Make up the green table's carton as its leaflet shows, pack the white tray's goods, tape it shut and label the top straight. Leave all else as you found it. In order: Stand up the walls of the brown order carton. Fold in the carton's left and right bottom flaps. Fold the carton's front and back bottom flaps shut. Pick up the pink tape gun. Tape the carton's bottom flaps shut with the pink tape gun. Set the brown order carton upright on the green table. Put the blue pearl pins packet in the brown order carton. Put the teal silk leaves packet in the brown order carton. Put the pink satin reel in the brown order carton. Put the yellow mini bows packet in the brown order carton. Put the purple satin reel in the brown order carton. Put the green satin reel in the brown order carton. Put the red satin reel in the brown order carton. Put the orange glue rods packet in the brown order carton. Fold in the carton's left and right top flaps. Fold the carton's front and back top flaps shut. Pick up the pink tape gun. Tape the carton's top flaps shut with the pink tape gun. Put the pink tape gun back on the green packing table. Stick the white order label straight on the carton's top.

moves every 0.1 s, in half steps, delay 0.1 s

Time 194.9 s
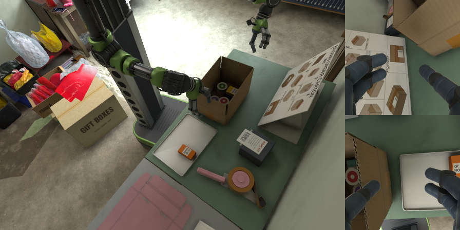C557 R503708381527595483438504422061t500460645i512539647m488539646e409649430 L582704469483543411454576546044t500531645i512471646m488470646e521632517

R418602408502496513500
R415602411501496511500
R414602415
R415596419499500504500
R422586423498504501500
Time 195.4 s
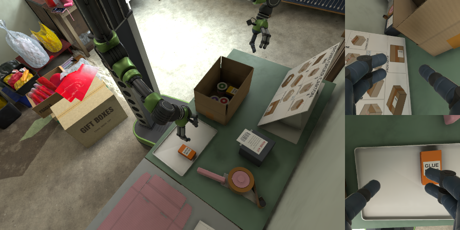C557 R486729363521597486440501420061t500460645i512539647m488539646e417649424 L582704469483543411454576546044t500531645i512471646m488470646e521632517

R445560447
hold
hold
R496502499
hold
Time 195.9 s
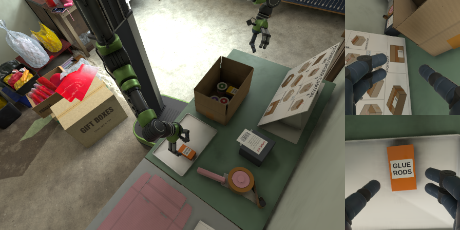C557 R477738354521597485439500421061t500460645i512539647m488539646e419649419 L582704469483543411454576546044t500531645i512471646m488470646e521632517

hold
R498526499
R498550499
R498564501
R498558501t500504500i500496500m500496500
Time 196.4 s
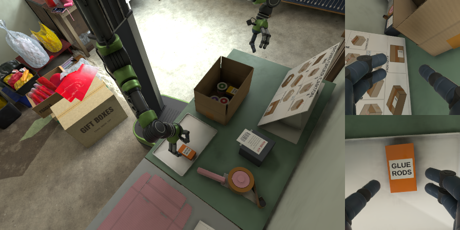C557 R477743354520597484439500421061t500460645i512539647m488539646e421649416 L582704469483543411454576546044t500531645i512471646m488470646e521632517

R498538501t500507500i500493500m500493500
Rt500509499i500493499m500493499
Rt500502500i500497500m500498500
Rt500504500i500495500m500495500
Rt500503501
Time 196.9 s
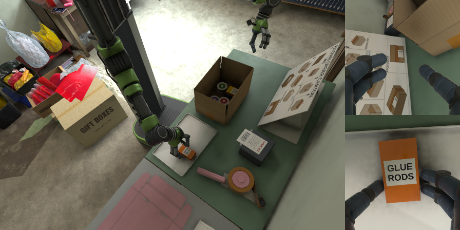C557 R477750354520597484439500421048t500467645i512533646m488533646e422649414 L582704469483543411454576546044t500531645i512471646m488470646e521632517

Rt500502500i500498500m500499500
Rt500515496i500489498m500490498
Rt500525491i500481495m500481495
Rt500525491i500480494m500480494
R499494502t500522493m500480495
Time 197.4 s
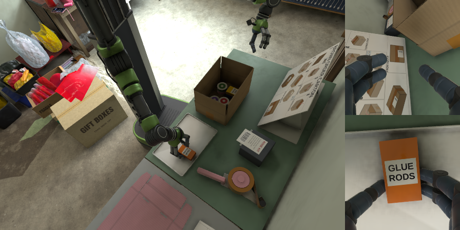C557 R477750354520597484439500421040t500472644i512529646m488530646e422649414 L582704469483543411454576546044t500531645i512471646m488470646e521632517

R499468502t500519494i500482495m500482495
R503438505500498500500t500517495i500484496m500483496
R521408523499496502500t500516495m500485496
R544390544499494504500t500515496i500485496
R564386566499494504500m500485497
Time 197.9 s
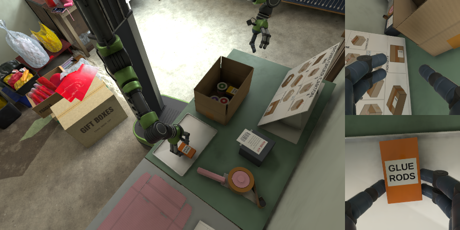C557 R479740356520597484440499420040t500472644i512529646m488529646e419649421 L582704469483543411454576546044t500531645i512471646m488470646e521632517

R575386580499494504500i500486497m500486497
R578390589497496503500
R578394591496496501500
R577398595494498498500
R580400598495498496500
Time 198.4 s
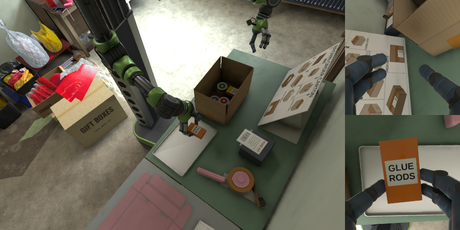C557 R495717372517597482442495418040t500472644i512529646m488529646e413649427 L582704469483543411454576546044t500531645i512471646m488470646e521632517

R583406603493500494500t500514497
R586414606496500493500i500487497m500487497
R589430611496500491500
R592442616499500489500i500488497m500488497
R592460620501500490500t500513496
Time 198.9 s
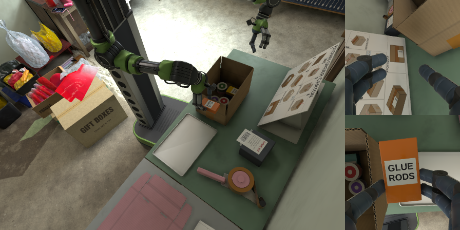C557 R513699393520595478442494419041t500471645i512529646m488529646e412649425 L582704469483543411454576546044t500531645i512471646m488470646e521632517

R593472625503500490500t500513497i500489497m500489497
R592486628503500490500t500512497
R589496632
R587504633503502490500m500489498
R582506628503504490500
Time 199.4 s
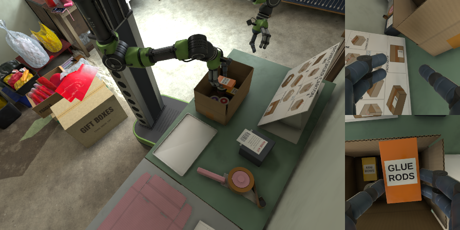C557 R532695419525594478442497419041t500471645i512529646m488529646e423649423 L582704469483543411454576546044t500531645i512471646m488470646e521632517

R559504592
R531500551
R510500517
hold
hold
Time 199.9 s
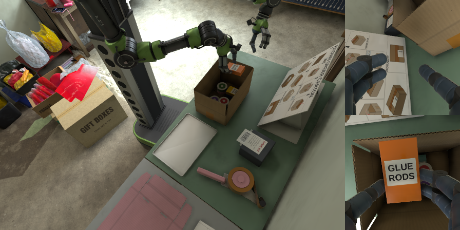C557 R542696433528594478440500420041t500471645i512529646m488529646e430648424 L583704469483543411454576546044t500531645i512471646m488470646e521632517

hold
hold
R502538501502500501500
R506576502503500503500
R508608502505500506500
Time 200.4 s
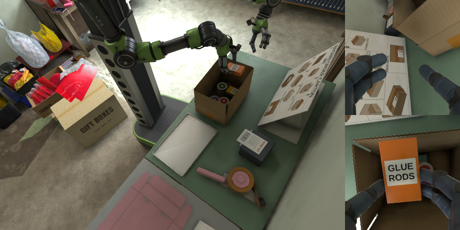C557 R543699433528594479440500420041t500471645i512529646m488529646e430648424 L582704469483543411454576546044t500531645i512471646m488470646e521632517

R510618503505500506500
R510620503505500506500
R507620504505500506500
R507610504505500506500
R505600504505500506500
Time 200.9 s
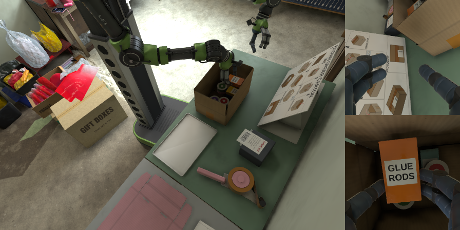C557 R545724434524596482440500420041t500471645i512529646m488529646e439647425 L582704469483543411454576546044t500531645i512471646m488470646e521632517

R503580503505500506500
R501560502t500509498i500492498m500492498
R500534500t500503500i500497500m500497500
Rt500499500i500501500m500501500
Rt500498500i500502500m500502500
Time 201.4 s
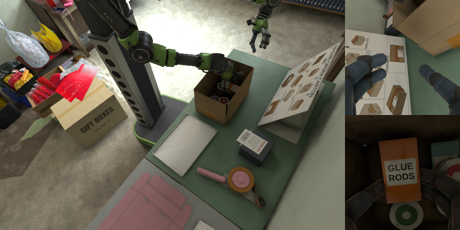C557 R546738435521597484440500420042t500470645i512529647m488529647e447644425 L583704469483543411454576546044t500531645i512471646m488470646e521632517

Rt500497500i500503500m500503500
Rt500496500i500504500m500504500
Rt500496500i500504500m500504500
hold
Rt500498500i500502500
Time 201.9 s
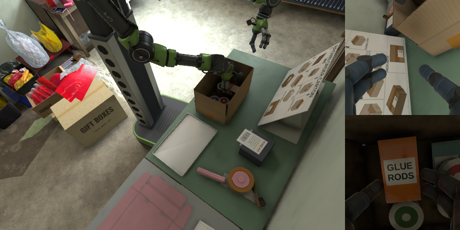C557 R546738435521597484440500420052t500465645i512534647m488534646e447644425 L582704469483543411454576546044t500531645i512471646m488470646e521632517

hold
Ri500501500m500501500
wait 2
R494458498499500498500 L465516475497516480500t500492500i500508500m500508500
R488416497497500495500 L435536452493534460500t500488500i500512500m500511500
R483374495494500492500 L405548433491548445500t500488500i500512500m500511500
R479352492493500490500 L398546433491550443500t500495500i500504500m500504500
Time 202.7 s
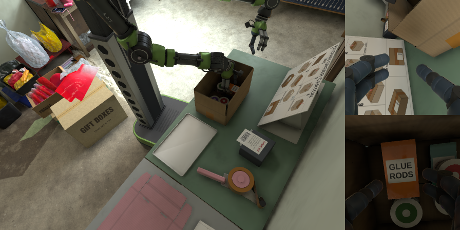C557 R546730435522596484440500420054t500464645i512535647m488535646e440646425 L577708465479543412469582548027t500523645i512478647m488478646e512637515

R477342491493500490500 L423532451493536459500t500491497i500507498m500507498
R477346485495500490500t500495500i500504500m500504500 Lt500497500i500503500m500502500
R467386455505502489500t500487500i500513500m500513500 L486506492498508491500t500497501i500504501m500503501
R458434421518502488500t500480500i500521500m500520500 L496502499i500501501m500502501
R449470394527502485500t500475500i500526500m500525500 Lt500489495i500509496m500509497
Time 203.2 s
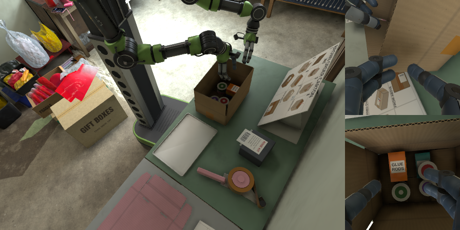C557 R541702430530594482440504420070t500456645i512542647m488543647e426649423 L565713457471545416498588548014t500516645i512485647m488484646e503642514

R447482381529504479500t500474500i500526500m500526500 Lt500499500i500501500m500502500
R444486376528506475500t500483501i500516500m500516500 Lt500502501
R445494380527510470500t500489499i500510499m500511499
R455520397535516466500t500496500
R467544418541520466500 Li500499500
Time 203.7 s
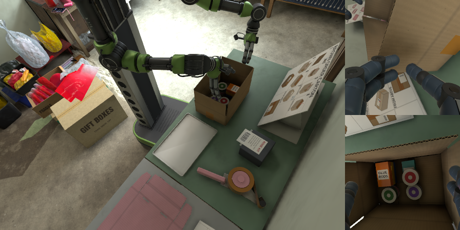C557 R530699407544590500440530425126t500426646i512572647m488571647e413649425 L565713457471545416498588548011t500514645i512487647m488487646e503642514

R482544447532518474500m500504499
hold
R497530495i500489506m500501500
Ri500483509
R502512509509500496500i500481509m500499500
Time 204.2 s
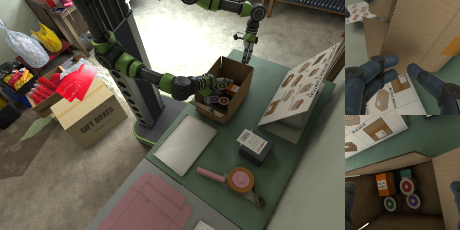C557 R527704397556583507439547436126t500425646i512584642m488575646e413649426 L565714457471545416498588548011t500515646i512486647m488486646e503642513

R500506508i500483507
Ri500483506
Ri500484506
Ri500484506m500502500
Li500498501
